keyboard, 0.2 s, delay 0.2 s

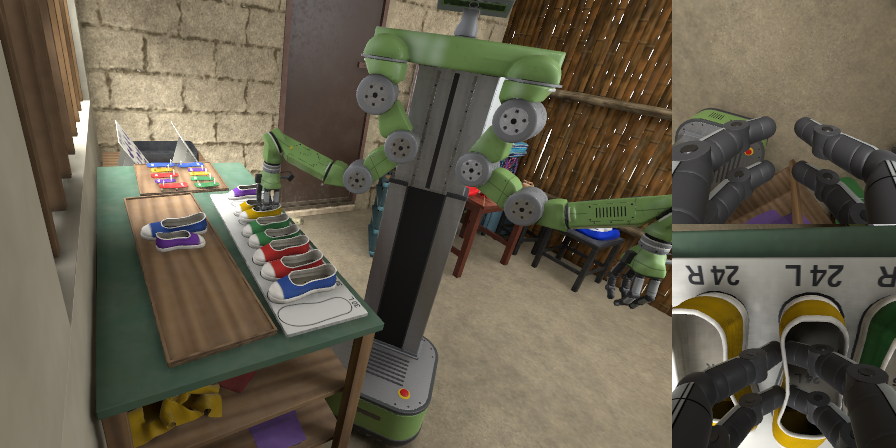R -182 584 1241, -9 99 5, 50 9 -86, 0, tips 19 -6 145, 18 6 145, -18 6 146, -18 -6 146. L 808 490 758, 0 100 0, -10 0 -99, 12, tips 18 15 147, 18 -14 147, -18 -14 147, -18 14 147. Base. Camera 1420, 6 44 89, 99 -13 0

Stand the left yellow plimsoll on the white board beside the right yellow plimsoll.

R> f2 thumb 0 -15 8 index 0 20 11 middle 0 21 11 ring 0 -19 10
